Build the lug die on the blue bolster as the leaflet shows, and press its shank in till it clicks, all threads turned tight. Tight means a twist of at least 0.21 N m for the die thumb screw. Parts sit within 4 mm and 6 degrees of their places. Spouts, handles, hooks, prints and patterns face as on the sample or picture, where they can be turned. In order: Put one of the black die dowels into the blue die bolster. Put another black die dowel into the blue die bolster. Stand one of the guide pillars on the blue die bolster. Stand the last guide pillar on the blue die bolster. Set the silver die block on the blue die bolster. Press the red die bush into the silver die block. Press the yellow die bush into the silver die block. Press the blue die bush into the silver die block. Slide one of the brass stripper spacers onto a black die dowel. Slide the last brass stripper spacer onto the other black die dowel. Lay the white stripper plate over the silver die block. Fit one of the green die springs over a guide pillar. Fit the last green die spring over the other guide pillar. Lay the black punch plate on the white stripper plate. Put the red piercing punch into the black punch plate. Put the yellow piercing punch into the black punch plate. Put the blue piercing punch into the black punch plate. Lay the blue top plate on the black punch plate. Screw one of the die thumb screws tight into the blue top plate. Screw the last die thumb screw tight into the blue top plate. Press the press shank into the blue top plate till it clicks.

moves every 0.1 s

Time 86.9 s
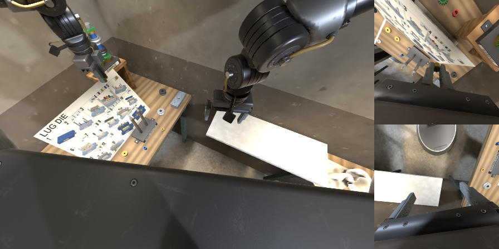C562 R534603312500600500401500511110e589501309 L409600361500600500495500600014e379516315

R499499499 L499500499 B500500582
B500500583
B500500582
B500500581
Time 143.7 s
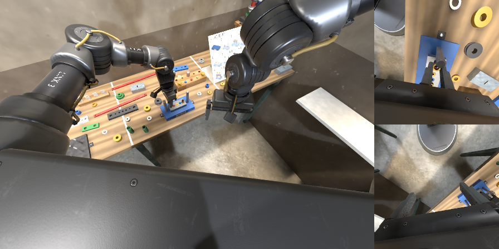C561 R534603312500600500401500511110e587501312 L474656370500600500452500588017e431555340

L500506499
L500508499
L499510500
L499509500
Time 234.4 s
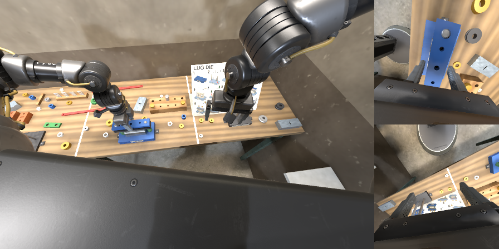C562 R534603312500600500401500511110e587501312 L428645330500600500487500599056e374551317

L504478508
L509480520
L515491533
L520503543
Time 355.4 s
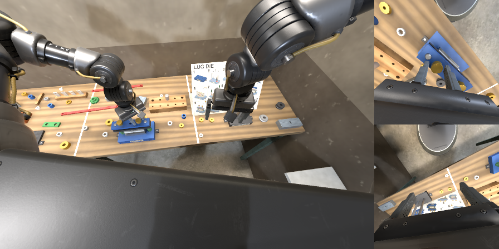C561 R534602312500600500401500511110e587500311 L439640331498600502425500434037e389538327

L500500500500481500500
L500500500501481500500
L500500500501480500500
L500500499500481500500
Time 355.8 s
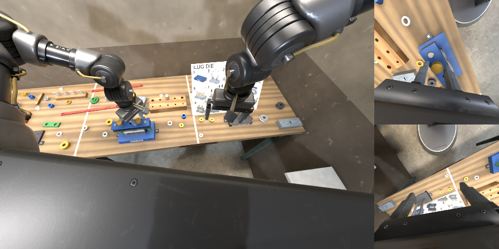C561 R534602312500600500401500511110e587500311 L439640331497600502446500416037e389539327

L500500499500481500500
L500500500500481500500e502498501
L500500500500481500500
L500499500500481500500
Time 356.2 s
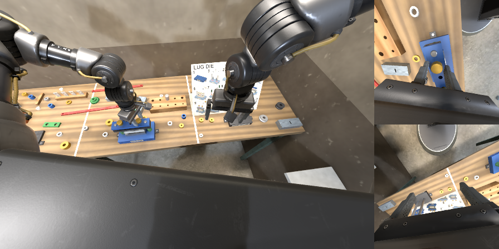C561 R534602312500600500401500511110e587501312 L439640331497600501471500404037e389539328

L500500499500481500500
L500500500500481500500
L500500500500481500500
L500499500500481500500
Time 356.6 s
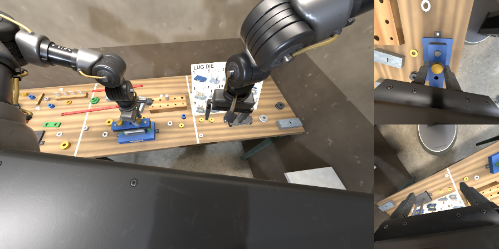C561 R534602312500600500401500511110e587501312 L439640331497600500498500400037e389540328

L500500499500481500500
L500500499500482500500
L500500499500481500500
L500499500500481500500e501499500
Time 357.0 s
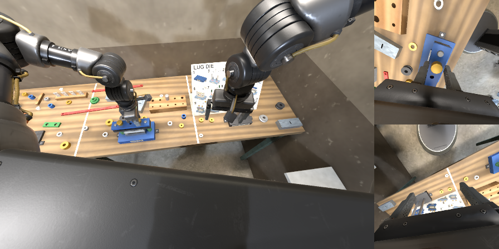C561 R534602312500600500401500511110e587501312 L439640331497600499525500403037e389541327

L500500500500481500500
L501500500500481500500
L501500500500481500500
L500499500500481500500
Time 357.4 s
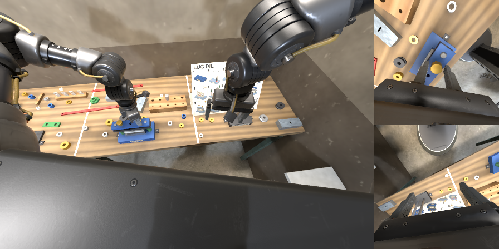C561 R534602312500600500401500511110e587501312 L439640331497600498550500414037e389541327

L500500500500481500500
L500500499500481500500e500499500
L500500499500481500500
L500500500501481500500
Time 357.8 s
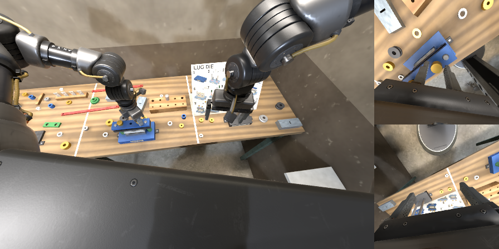C561 R534603312500600500401500511110e587501312 L439641331498600498572500431037e388541327

L500500500500481500500
L500500500500481500500
L500500500500481500500
L500500499500481500500
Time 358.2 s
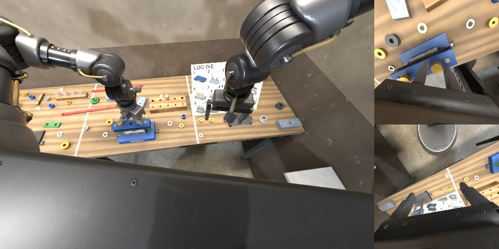C561 R534603312500600500401500511110e587501312 L439641331498600497588500453037e388542327

L500500499500482500500
L501500500500481500500e501498500
L501499500500481500500
L500499500500481500500
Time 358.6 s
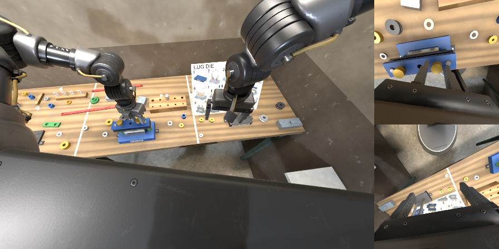C561 R534602312500600500401500511110e587501311 L439640331499600497598500478037e387541326

L500499500500481500500
L500500500500481500500
L500500500500481500500
L500500500500481500500
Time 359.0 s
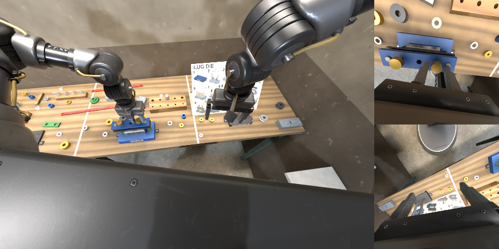C561 R534602312500600500401500511110e587500312 L439640331500600497600500506037e386542326

L500500500500481500500
L500500500500481500500
L500500500500481500500
L500500500500481500500
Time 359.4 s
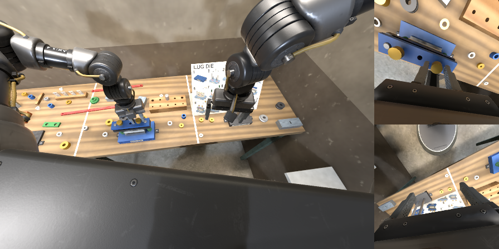C561 R534602312500600500401500511110e587501312 L439640331501600497594500533037e385543325

L501500500500481500500e500498500
L501500500500481500500
L501500500500481500500
L500500499500482500500
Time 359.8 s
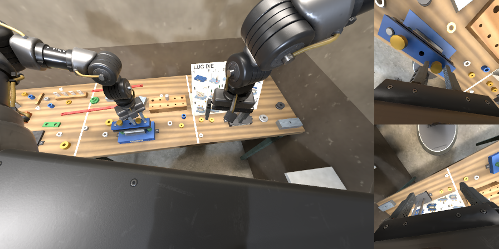C561 R534602312500600500401500511110e587501312 L439640331502600497582500558037e385543325

L500500499500482500500
L500500500500481500500
L500500500500481500500
L500499500500481500500
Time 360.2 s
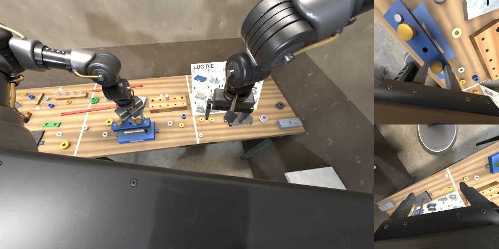C561 R534602312500600500401500511110e587501312 L439640331503600498563500577037e384543325

L500499500500481500500
L500500500500481500500
L500500499500485500500
hold
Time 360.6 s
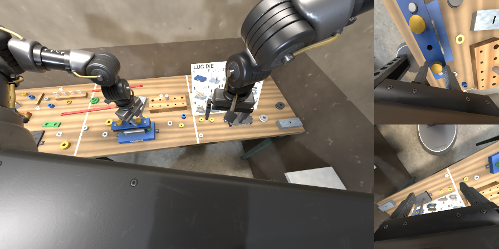C561 R534602312500600500401500511110e587501312 L439640331503600498542500591037e383544324

L500500500500498500500
hold
hold
L501500500500493501500e502498502
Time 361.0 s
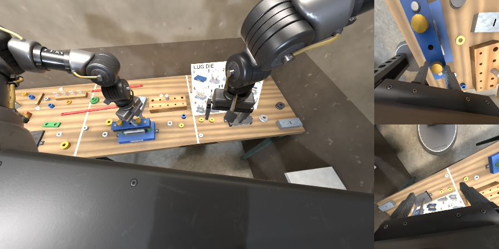C561 R534602312500600500401500511110e587501311 L439640331503600499540500592037e383544324

L501500500500485501500
L500500500500481500500
L500500500500481500500
L500499500500481500500
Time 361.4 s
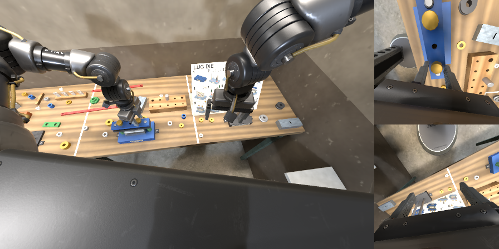C561 R534602312500600500401500511110e587501312 L439640331503600499517500599037e383545324

L500499500500481500500e500498500
L500500500500481500500
L501500500500481500500
L500500500500481500500
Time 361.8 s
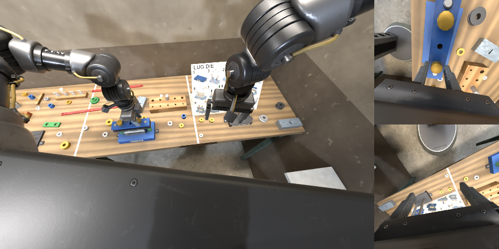C561 R534602312500600500401500511110e587501312 L439640331503600500490500599037e383545324

L500500500500481500500
L500500500500481500500
L500500500500481500500
L500500500500481500500e499497500
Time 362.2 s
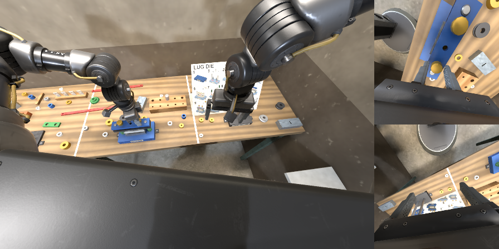C561 R534602312500600500401500511110e587501312 L439640331503600501463500593037e383545324

L500500500500481500500
L500499500500481500500
L500500500500481500500
L500500500500481500500
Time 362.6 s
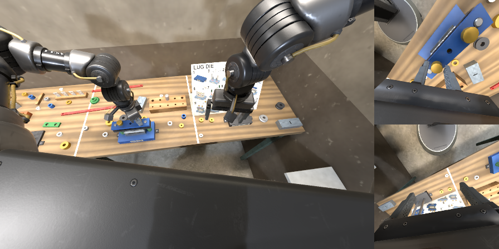C561 R534602312500600500401500511110e587501312 L439640331503600501439500579037e383545324

L500500500500481500500
L500500500500481500500
L500500500500481500500
L500500500500481500500
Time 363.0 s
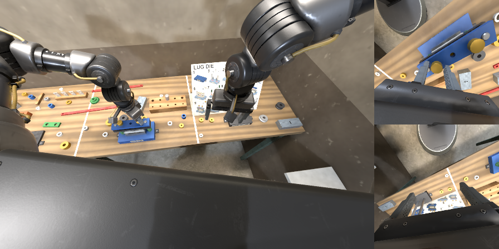C561 R534602312500600500401500511110e587501312 L439640332502600502420500559037e383546324

L500500499500481500500
L500500499500481500500e502498501
L500499500500481500500
L500499500500481500500
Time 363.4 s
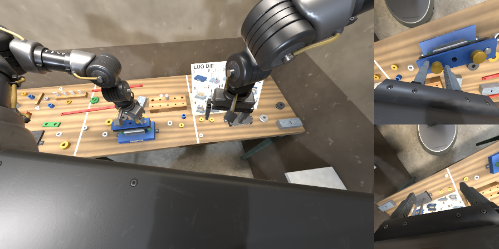C561 R534602312500600500401500511110e587500311 L439640331502600503408500538037e384545324

L500499500500482500500
L500500500500489500500
L500500500
hold
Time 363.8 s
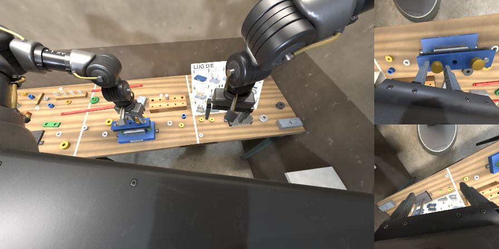C561 R534601312500600500401500511110e587500311 L439640331501600503402500519037e384545325

hold
L500500500500500500463
hold
hold
hold
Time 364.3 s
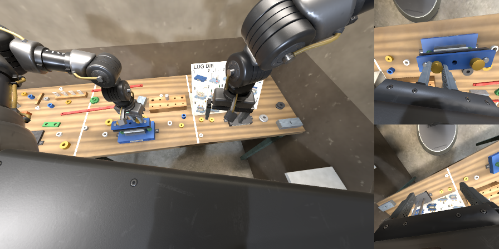C561 R534601312500600500401500511110e587500311 L439640331501600503402500519026e384545325

L500500500500504500500
L500500500500512500500
L500500500500517500500
L500500500500519500500
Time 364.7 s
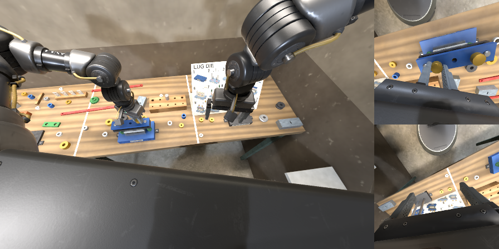C561 R534601312500600500401500511110e587500311 L439640332501600503407500535026e383545324

L500500500500519500500
L500500500500519500500e500497500
L500500500500519500500
L500500500500519500500
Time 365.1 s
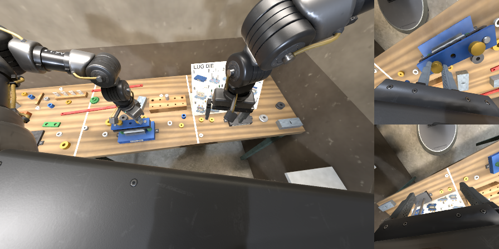C561 R534602312500600500401500511110e587500311 L439640332502600502420500560026e383545324

L500500500500519500500
L500500500500519500500
L500500500500519500500
L500500500500519500500
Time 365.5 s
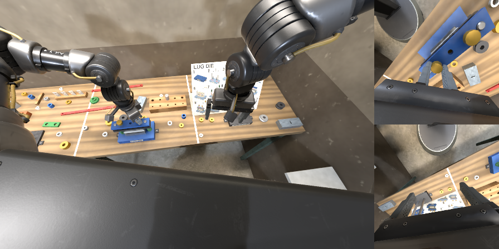C561 R534602312500600500401500511110e587500311 L439640331503600501439500579026e383545324

L500500500500519500500
L500500500500519500500
L500500500500519500500e502496501
L500500500500519500500
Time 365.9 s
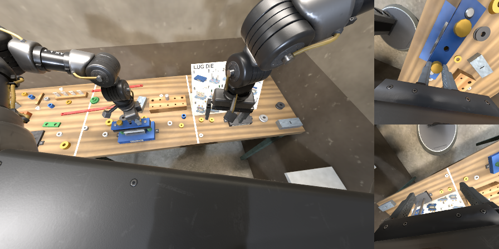C561 R534602312500600500401500511110e587501312 L439640331503600501462500593026e383545324

L500500500500519500500
L500500500500519500500
L500500500500519500500
L500500500500519500500
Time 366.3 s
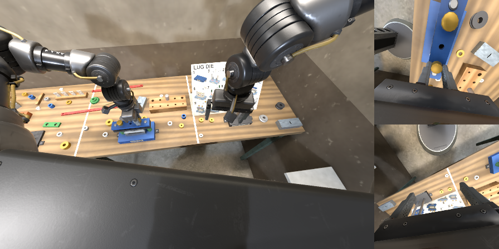C561 R534602312500600500401500511110e587501312 L439640331503600500489501599026e383545324

L500500499500519500500
L500500500500519500500
L500500500500519500500
L500500500500519500500
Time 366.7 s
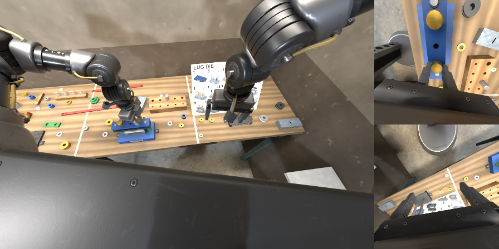C561 R534602312500600500401500511110e587501312 L439640331503600499516500599026e383545324

L500500500500519500500
L500500500500519500500e501496501
L500500500500519500500
L500500500500519500500
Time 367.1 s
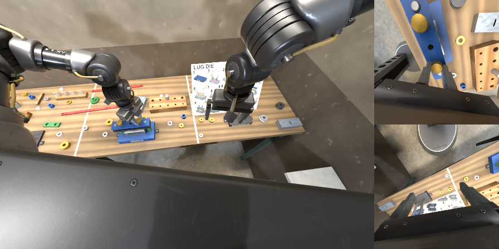C561 R534602312500600500401500511110e587501312 L439640331503600498540501592026e384544325

L500500500500519500500
L500500500500519500500
L500500500500519500500
L500500500500519500500
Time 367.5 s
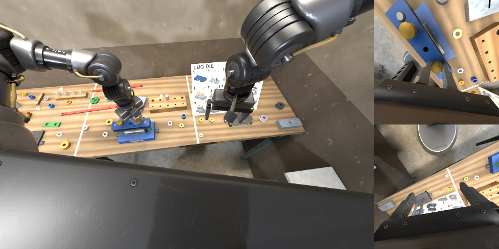C561 R534602312500600500401500511110e587501312 L439640331502600498566501576026e384544325

L500500500500519500500
L500500500500519500500
L500500500500519500500
L500500500500519500500e501497501
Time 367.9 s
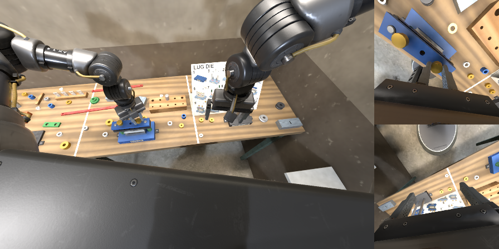C561 R534602312500600500401500511110e587501312 L439640331501600497583501555026e385544325

L500500500500520500500
L500500500500520500500
L500500500500519500500
L500500500500519500500
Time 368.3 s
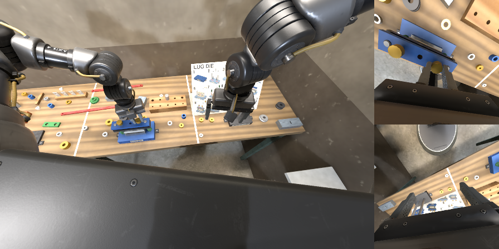C561 R534602312500600500401500511110e587500311 L439640331501600497594501534026e386543326

L500500500500520500500
L500500500500520500500e501497501
L500500500500520500500
L500500500500520500500
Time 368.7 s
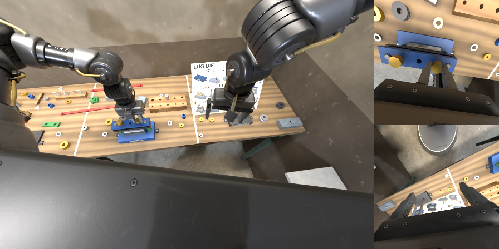C561 R534601312500600500401500511110e587500311 L439640331500600497600500504026e386541326

L500500500500520500500
L500500500500520500500
L500500500500521500500
L500500499500521500500e504496502
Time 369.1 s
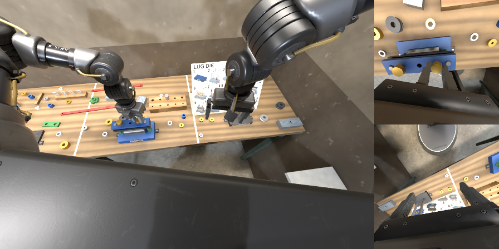C561 R534601312500600500401500511110e587500311 L439640331499600497597500477026e387541326

L500500499500521500500
L500500500500521500500
L500500500500520500500
L500500499500520500500
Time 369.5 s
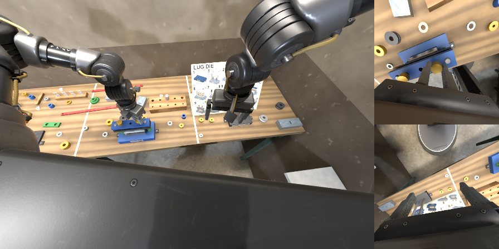C561 R534602312500600500401500511110e587501312 L439640331498600498588500452027e388541327

L500500499500520500500
L500500500500521500500
L500500500500521500500
L500500500500521500500
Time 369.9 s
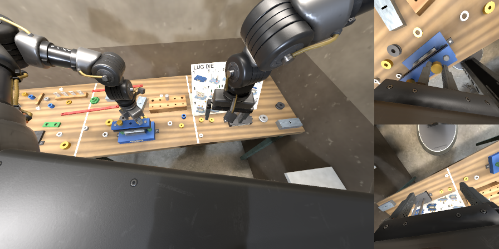C561 R534602312500600500401500511110e587501312 L439640331498600498571500430027e388541327

L500500500500521500500
L500500500500520500500
L500500500500516500500e502496501
hold
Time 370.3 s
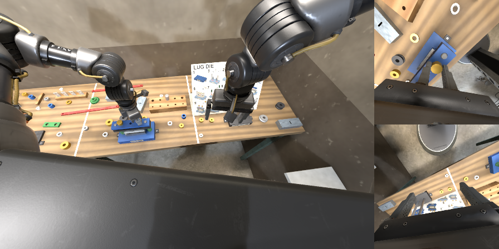C561 R534602312500600500401500511110e587501312 L439640331497600499553500415026e388541327

L500500500500504500500
hold
hold
L500500500500509500500
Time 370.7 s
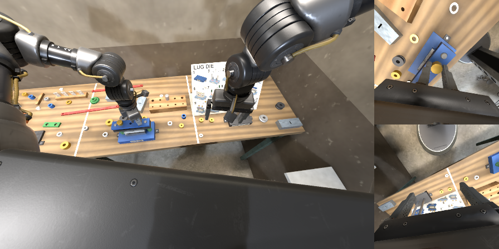C561 R534602312500600500401500511110e587501312 L439640331497600499552500414026e389540327

L500500500500515500500
L500500500500513500500
hold
hold
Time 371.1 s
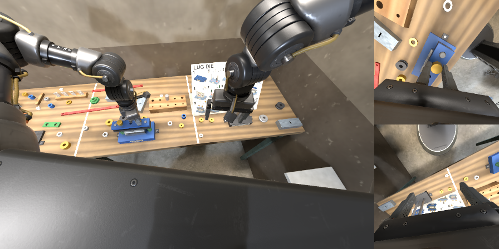C561 R534602312500600500401500511110e587501312 L439640331497600499540500408026e389540327

hold
L499500500500501500514
hold
hold
L500500500
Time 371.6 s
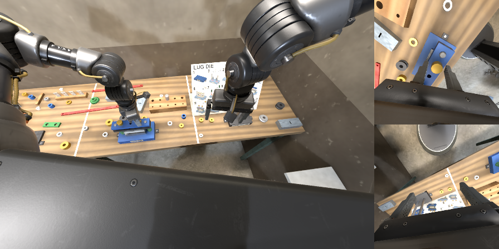C561 R534602312500600500401500511110e587501312 L439640331497600499539500408040e389540327

hold
hold
L500497499
L500491499
L495484499500499500500
